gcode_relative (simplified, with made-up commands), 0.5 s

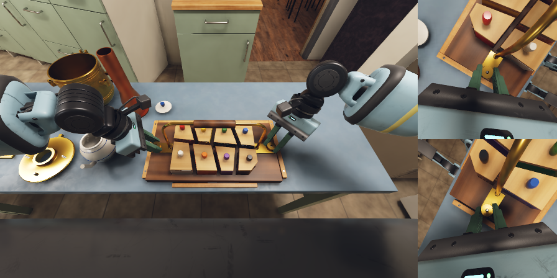R 445 -189 783, -29 31 -91, 74 68 0, 23. L 446 158 783, 15 -38 -91, -94 -35 -1, 23. Base. Head 0 58. Camera 211 0 1198, 52 0 -85, 0 -100 0

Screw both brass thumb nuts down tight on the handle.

T1 G91 G1 X-1.8 Y-0.5 Z-0.1 A-0.1 B0.4 C-34.1 S0.0
T2 G91 G1 X0.5 Y-0.1 Z0.0 A0.3 B0.5 C-32.5 S0.0
